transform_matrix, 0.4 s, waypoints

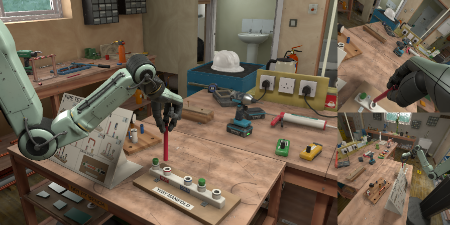R 430 -332 1095, 1 1 -100, 95 -32 1, 4, tips 19 43 148, 31 64 150, 8 68 150, -13 52 67. Base. Camera -436 -675 1516, 87 33 -37, 35 -94 -2
matrix: 0.324 0.946 0.011 0.430 0.946 -0.324 0.006 -0.332 0.009 0.008 -1.000 1.095; gripper: 0.004; thumb: 0.019 0.043 0.148; index: 0.031 0.064 0.150; middle: 0.008 0.068 0.150; ring: -0.013 0.052 0.067
base: 0.000 0.000 0.000

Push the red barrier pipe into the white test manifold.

matrix: 0.326 0.946 0.002 0.421 0.945 -0.326 0.005 -0.337 0.005 0.000 -1.000 1.083; gripper: 0.000; thumb: 0.022 0.060 0.143; index: 0.029 0.056 0.148; middle: 0.007 0.059 0.146; ring: -0.013 0.052 0.068
